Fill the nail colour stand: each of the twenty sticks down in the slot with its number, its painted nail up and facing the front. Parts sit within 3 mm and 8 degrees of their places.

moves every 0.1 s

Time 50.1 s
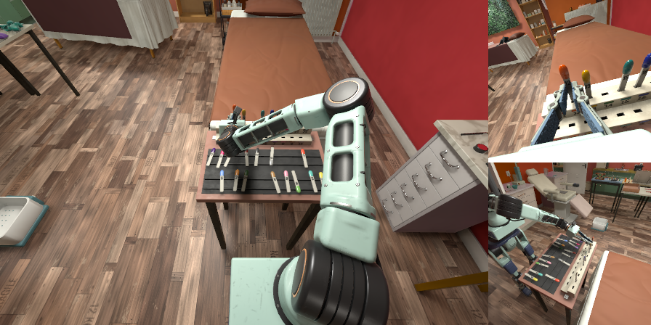C552 R486646427502538592600500497013e554570345

R500501500
hold
hold
R500502500
R500504500501500500500
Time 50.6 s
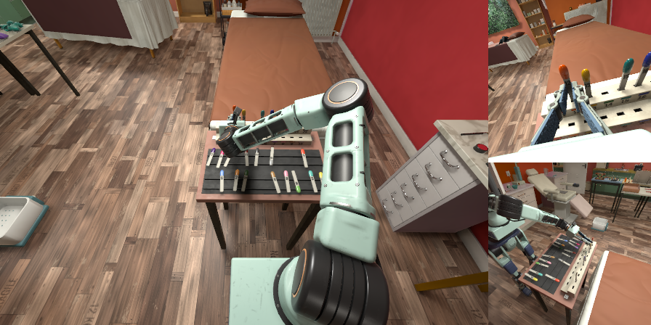C552 R486647427502538592600500497013e554570345

R500506501
R500508501
R500510500
R500510499
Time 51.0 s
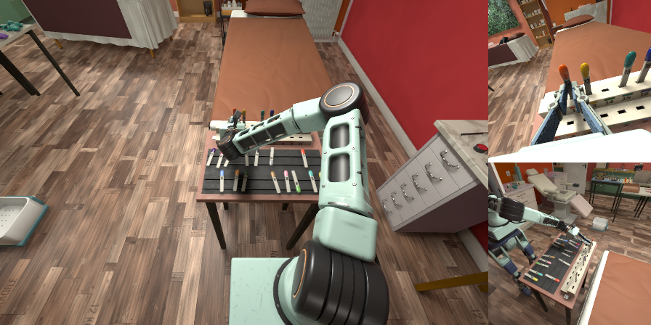C552 R486651428502537593600500497013e553573346

R500508500
R500505500
R500503500
hold
hold
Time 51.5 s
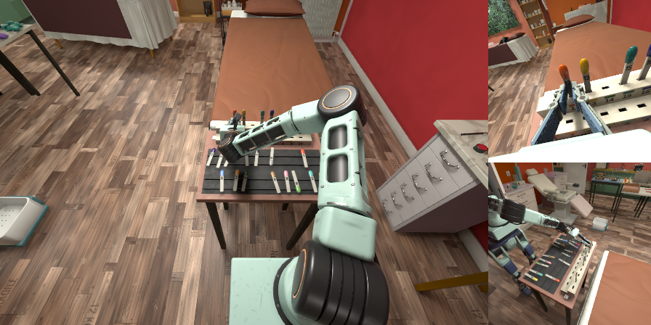C552 R486653428502537593600500497013e553575346

R500501500500500500514
hold
hold
hold
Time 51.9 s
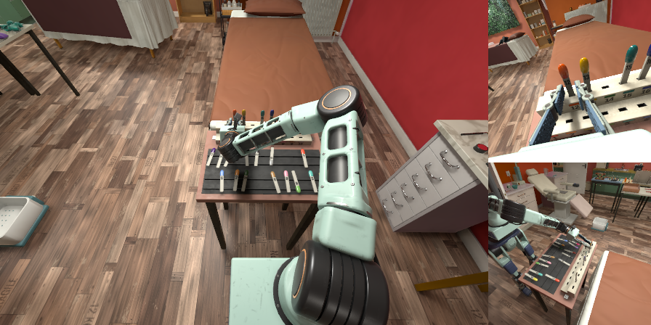C552 R486653428502537593600500497027e553575346

R500498498
R500497494499500500500
R500495488494500500500
R501494482488500499500
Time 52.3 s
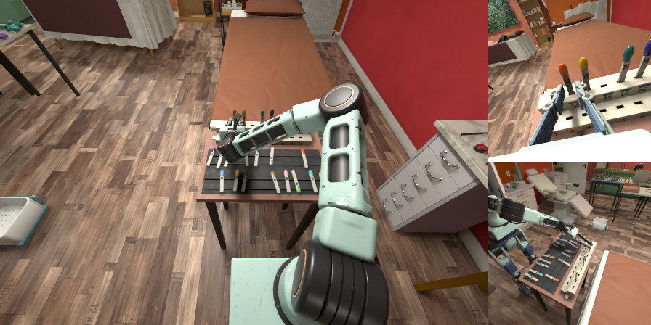C552 R486652425502540591600500497027e554572346

R502494480483500499500
R504498481481500500500
R505501483480499500500
R506503485480499499500
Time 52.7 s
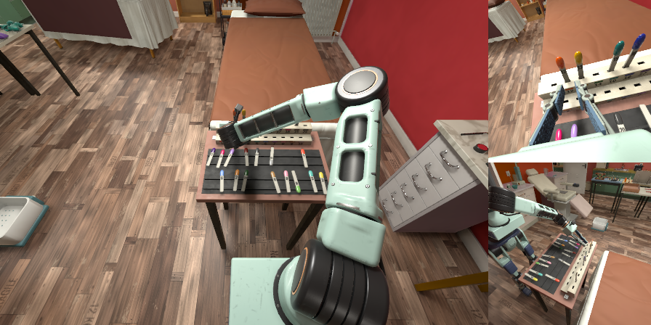C552 R487651417502563578600499498027e558561342

R506504485480499499500
R507505485480500500500e506488493
R508505485480500500500e506493495
R508505485480500500500e505498497
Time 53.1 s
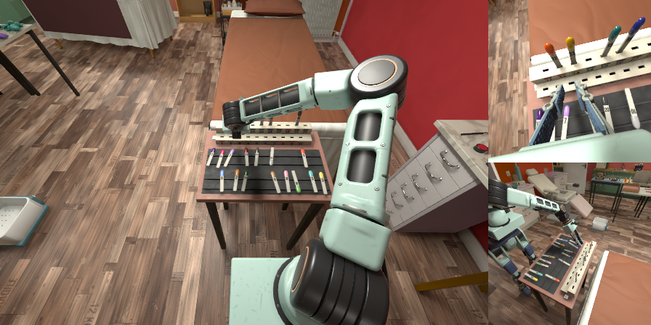C552 R490652410502583556600498500027e560555339

R507505485480500500500
R507506485480499500500
R506506486480499500500
R507507486480499499500
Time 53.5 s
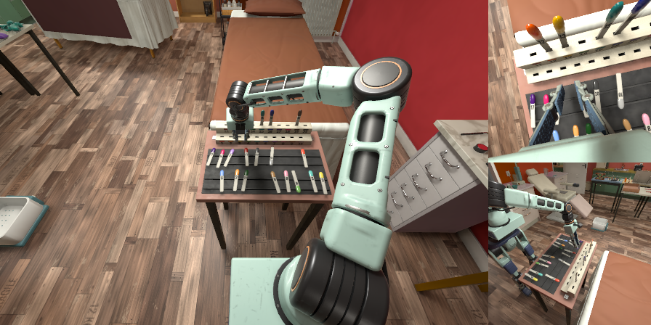C552 R493654404501596529600499501027e561557339

R506507485480499499500
R506507485481500499500e495520509
R507507485481500500500
R507508485480499500500
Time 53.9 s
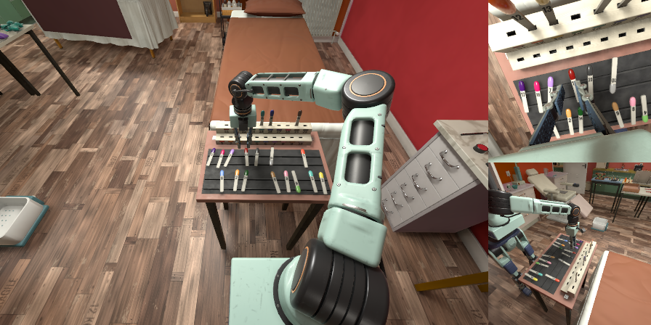C552 R495658397501600500600499502027e560565342

R506511487480499499500
R505514488480499499500
R504515491482500499500
R503513496485500499500
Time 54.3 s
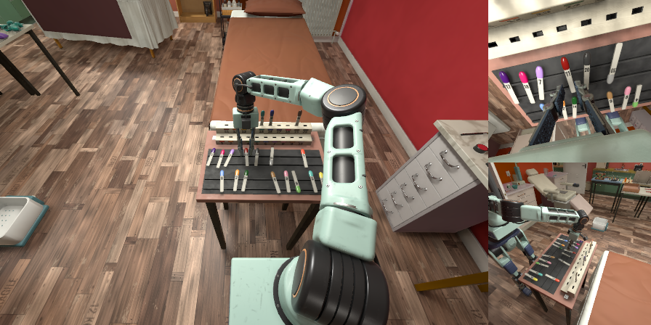C552 R498663392501596471600500504027e552575347

R502509498489500500500
R500505499
hold
hold
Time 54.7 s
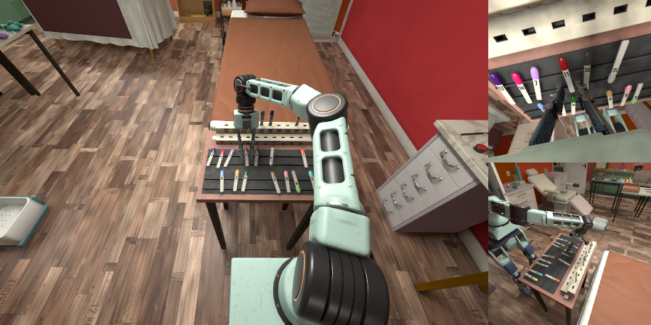C552 R498665392501592462600501504027e547581349

hold
R501507501
R501512500
R500513500
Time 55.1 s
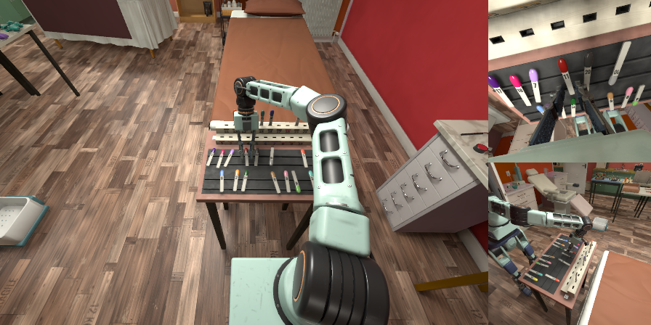C552 R498668392501593462600500504027e547582349

R500510500501500500482
R501506500
hold
hold
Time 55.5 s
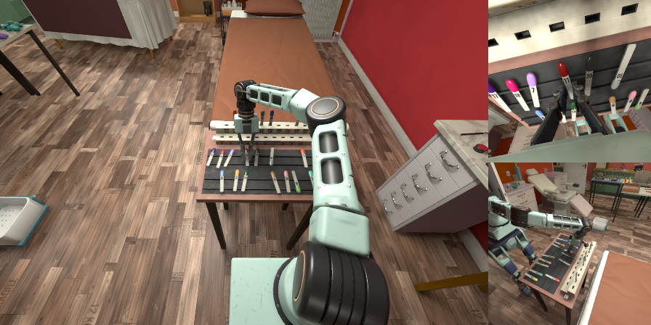C552 R498671392501593463600500504013e547583349

R499500500
hold
R500500500500500500495
hold
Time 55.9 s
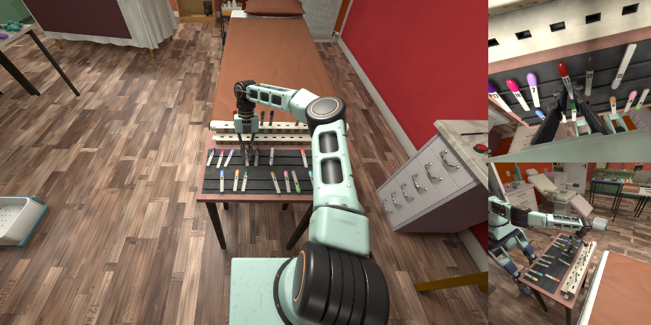C552 R498671392501593463600500504013e547583349

hold
hold
hold
R499495500502500500500
R499488501506500500500
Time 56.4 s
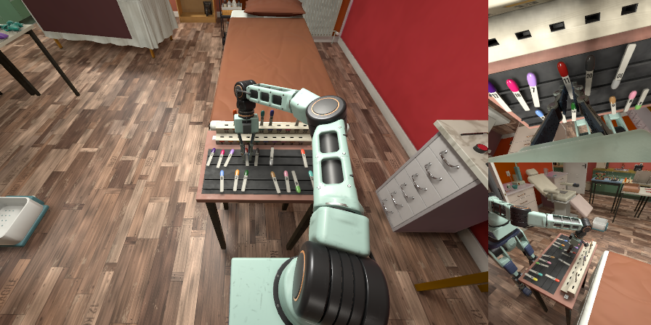C552 R498670392501593464600500504013e548582348

R498479503512500500500
R496473506517501500500e525468489
R492475510519501501500
R488479515519500501500
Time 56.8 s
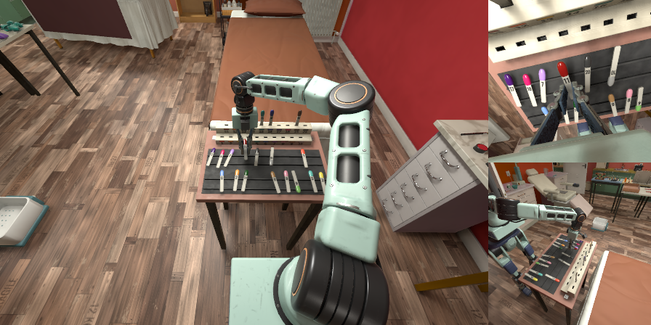C552 R496660395501599487600499503013e556570345

R487482517518500501500
R486482518518501501500
R487481517519501501500
R487481517519501500500
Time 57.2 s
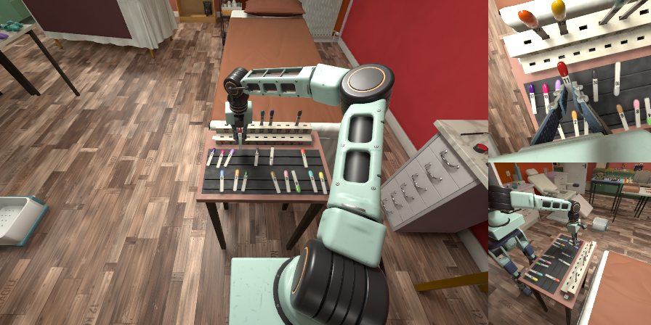C552 R490652402501599514600499502013e558559341

R487482517519501500500
R487485516519500500500e496483494
R488488516519500500500e494487496
R487490516520500501500e492488497
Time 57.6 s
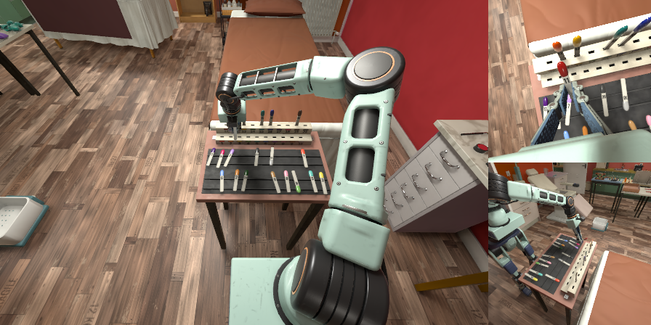C552 R485645409501591542600498500013e555551339

R486493516520500501500e489492500
R487496516519501501500e487499503
R487497519519501500500e486505506
R487498522519500500500
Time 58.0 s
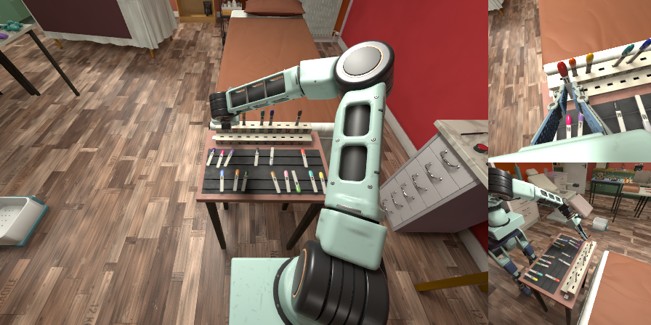C552 R479643417501575566600499499013e550550340

R488500525520500501500
R491501525520501501500
R494503519520501500500
R496505512519500500500
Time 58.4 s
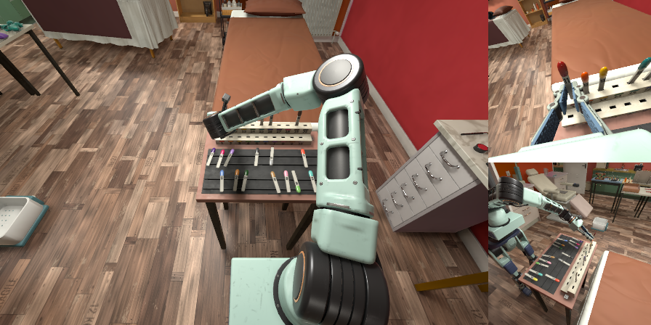C552 R475644427502553585600499498013e544558344

R498507505515500501500
R500508501511500501500
R500507500506500500500
R500506500
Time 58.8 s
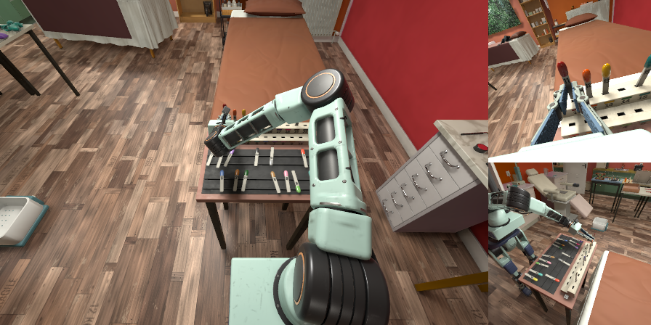C552 R475647428502538593600501498013e541566347

R500504500
R501502500
hold
hold
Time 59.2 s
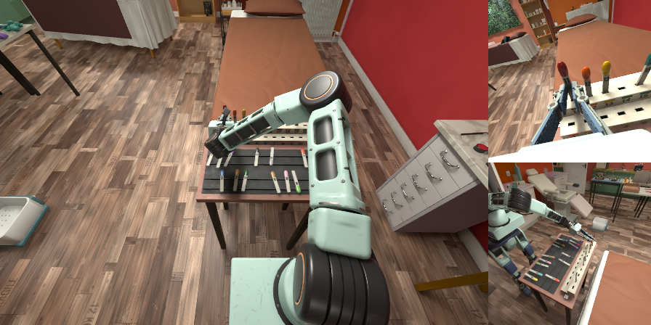C552 R475648428502538593600500498013e541567347

hold
R500502500501500500500
R500504500502500500500
R500507500
R500508500
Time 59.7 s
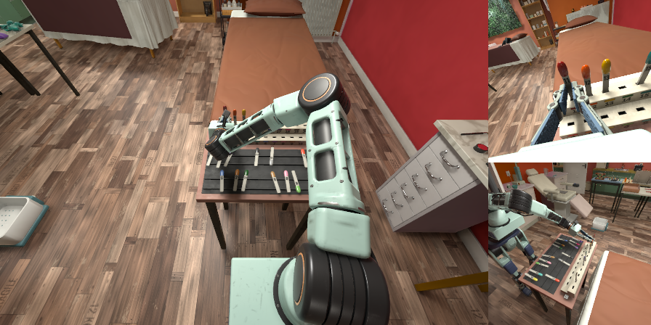C552 R475649428502536593600500498013e541569348

R500510500
R500510500
R500508500
R500505500
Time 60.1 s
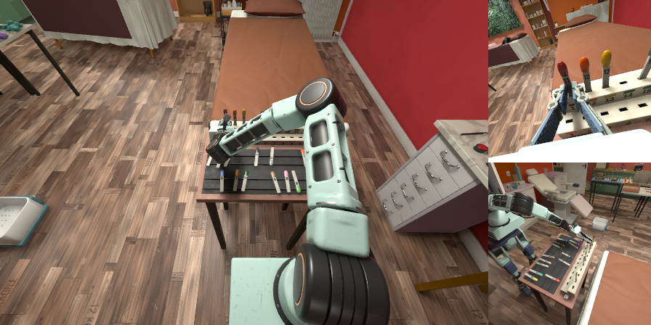C552 R475653428502536593600500498013e540572349

R500503500
hold
hold
R500500500500500500514
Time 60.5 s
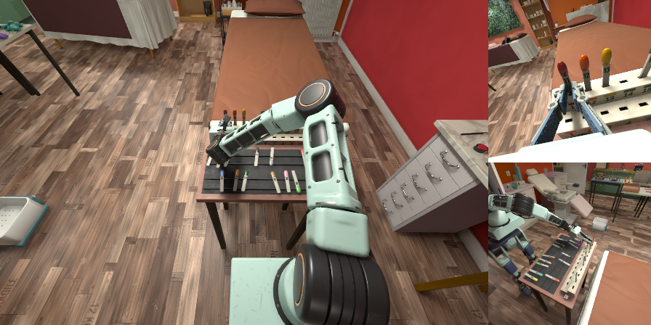C552 R475654428502536593600500498013e540572349

hold
hold
hold
R500500499
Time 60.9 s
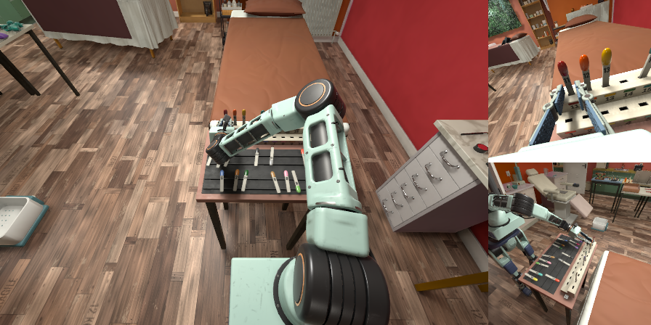C552 R475654428502536593600500498027e540572349

R500499496499500500500
R500497492497501501500
R501494485492501501500
R502493477487501501497
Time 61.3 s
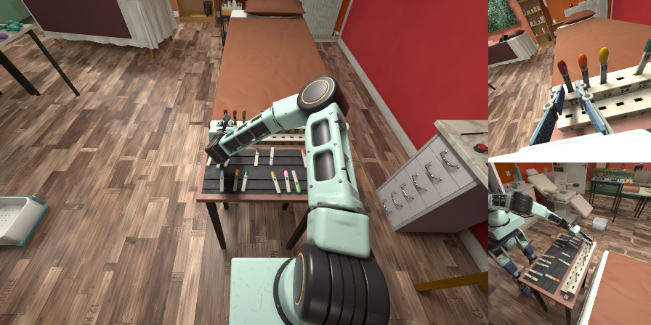C552 R475653424502541591600501497027e541569348

R505495474484501501500
R506499473482501502500
R508501473481502502500
R509502472482502501500
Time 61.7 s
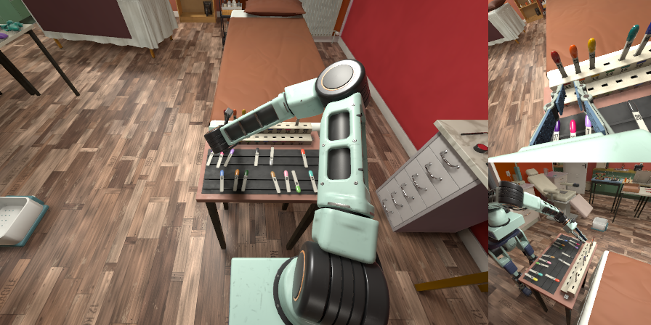C552 R478652412502563578600503495024e548558344

R510504472482501501500
R511504472481501502500e518488490
R511503472481502502500e517491491
R510504472482502501500e515494493
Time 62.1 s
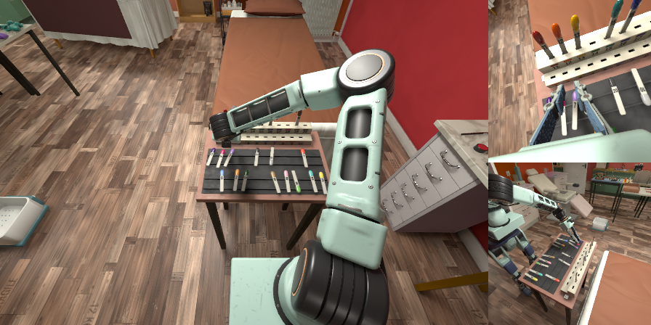C552 R482653400502582558600504492024e555552340

R509504473482501501500e513496494
R510505473481501502500
R511504473482502502500
R511505472481502501500
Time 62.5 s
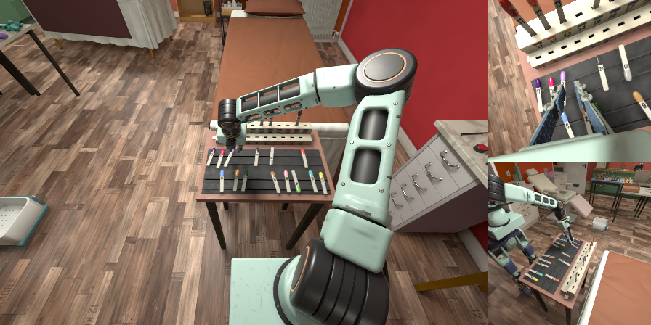C552 R486655388500594534599504489024e561551337

R510505473482501501500
R510505473482501502500e514512499
R510505472481501502500e514516500
R511505473481502501500e512516501
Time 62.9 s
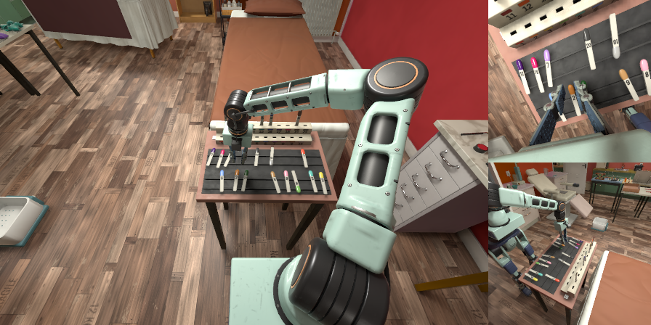C552 R490657376498600508599503487024e566556336

R510506472481502501500e510517502
R510508473482501501500e509518502
R510512475482501501500e506522504
R508514480483501501500
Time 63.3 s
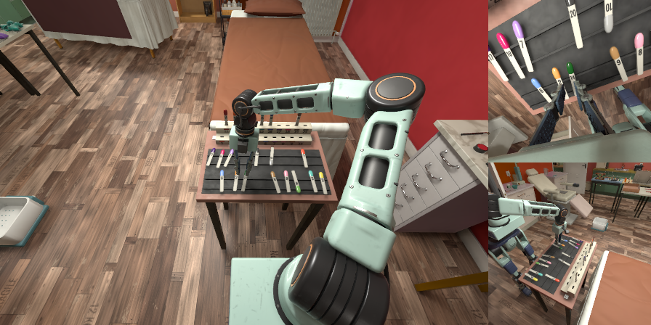C552 R495660364495598481599501484024e570564337

R505513486484501501500
R503511492487501501500
R501507497493501501500
R501503499
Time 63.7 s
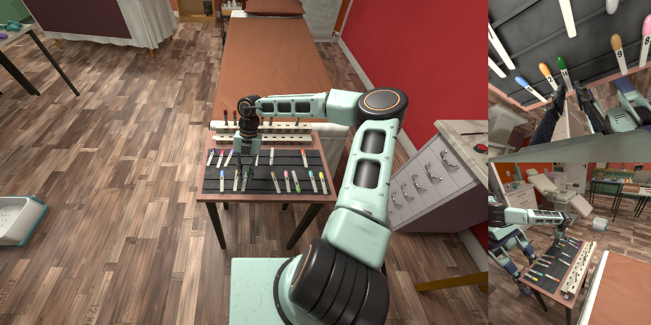C552 R496665360493593463598500482024e570572339

hold
hold
hold
R500507500
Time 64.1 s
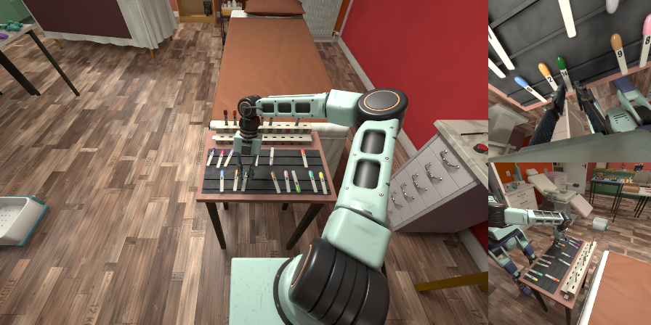C552 R496665360493593463598500482024e570572339

R499513500
R499513500
R500509500500500500485
R501506500
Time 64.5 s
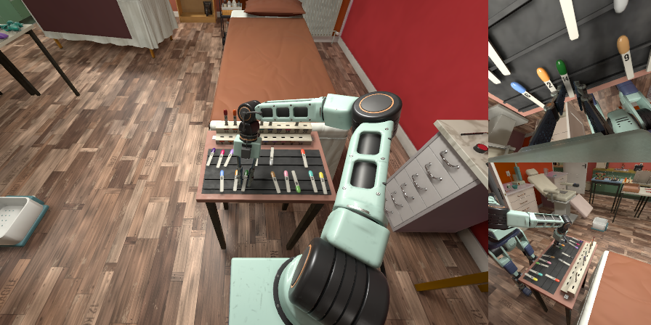C552 R496670360493593463598500482021e569574340

hold
hold
hold
hold
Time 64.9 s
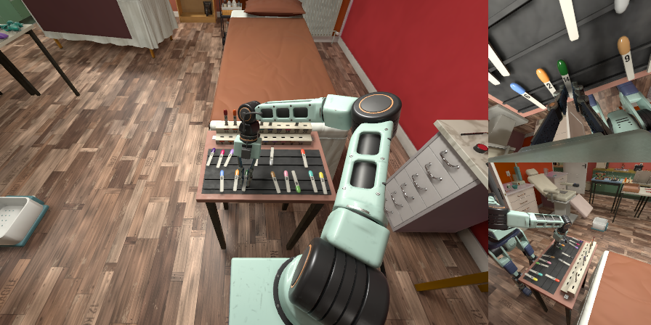C552 R496671360493593463598500482013e569575340

R500495500503499499495
R500488501507499499500
R500479506512499499500e508477491
R502474512516499499500
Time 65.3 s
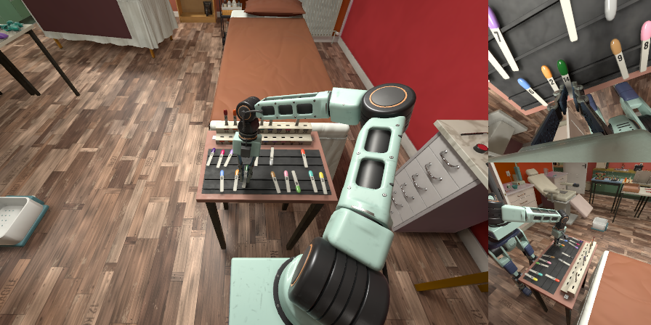C552 R496664362495597476599501484013e571569338

R503476520518499499500
R504481527518499498500
R505483532519498498500
R505482533519498498500
